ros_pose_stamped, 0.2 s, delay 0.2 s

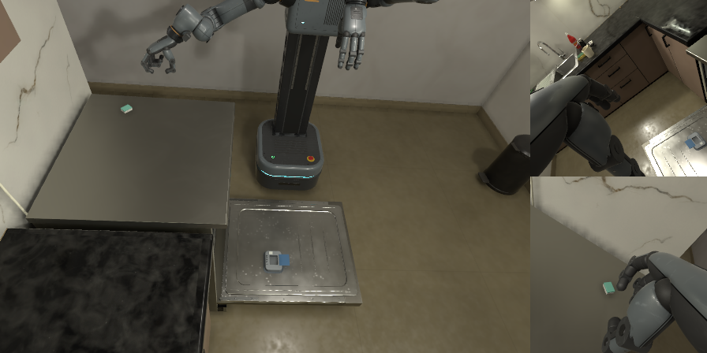R 460 -628 1004, 25 -4 -97, 12 -99 7, 23, tips 17 19 108, 26 74 109, 6 44 75, -13 40 67. L 606 -24 1210, 0 0 -100, -100 0 0, 96, tips 17 13 122, 29 -106 123, 6 -107 125, -18 -107 121. Camera 1538 -321 1720, -64 8 -76, 2 100 9
right_pose: {position: {x: 0.4601, y: -0.6283, z: 1.0037}, orientation: {x: 0.990, y: 0.064, z: 0.122, w: 0.029}}
right_gripper: {position: 0.0230}
right_thumb: {thumb_x: 0.0174, thumb_y: 0.0192, thumb_z: 0.1081}
right_index: {index_x: 0.0264, index_y: 0.0737, index_z: 0.1092}
right_middle: {middle_x: 0.0056, middle_y: 0.0438, middle_z: 0.0751}
right_ring: {ring_x: -0.0131, ring_y: 0.0402, ring_z: 0.0666}
left_pose: {position: {x: 0.6061, y: -0.0236, z: 1.2096}, orientation: {x: -0.707, y: 0.707, z: 0.000, w: 0.000}}
left_gripper: {position: 0.0960}
left_thumb: {thumb_x: 0.0168, thumb_y: 0.0126, thumb_z: 0.1220}
left_index: {index_x: 0.0291, index_y: -0.1060, index_z: 0.1235}
left_middle: {middle_x: 0.0056, middle_y: -0.1069, middle_z: 0.1246}
left_ring: {ring_x: -0.0180, ring_y: -0.1070, ring_z: 0.1210}

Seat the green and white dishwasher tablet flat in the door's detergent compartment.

right_pose: {position: {x: 0.4661, y: -0.6641, z: 0.9787}, orientation: {x: 0.986, y: -0.084, z: 0.139, w: 0.040}}
right_gripper: {position: 0.0228}
right_thumb: {thumb_x: 0.0174, thumb_y: 0.0190, thumb_z: 0.1081}
right_index: {index_x: 0.0262, index_y: 0.0736, index_z: 0.1093}
right_middle: {middle_x: 0.0056, middle_y: 0.0437, middle_z: 0.0755}
right_ring: {ring_x: -0.0132, ring_y: 0.0402, ring_z: 0.0665}
left_pose: {position: {x: 0.6060, y: -0.0237, z: 1.2097}, orientation: {x: -0.707, y: 0.707, z: 0.000, w: 0.000}}
